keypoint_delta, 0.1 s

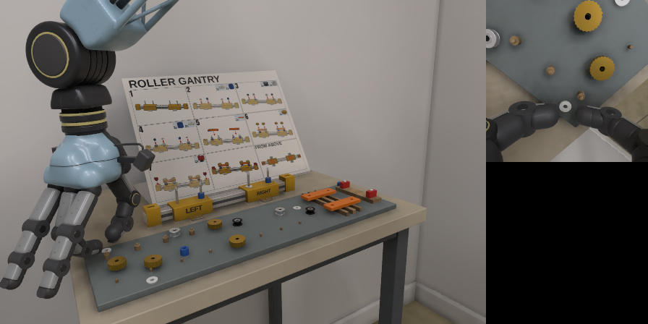R -224 249 488, 0 100 0, -36 0 -93, 16, tips 0 -21 158, 30 125 157, 0 18 161, -30 125 157. Camera 272, -1 26 97, 100 5 0

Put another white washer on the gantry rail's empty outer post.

R500510500502499505498499496t500500500i500500500m500499500r500501500
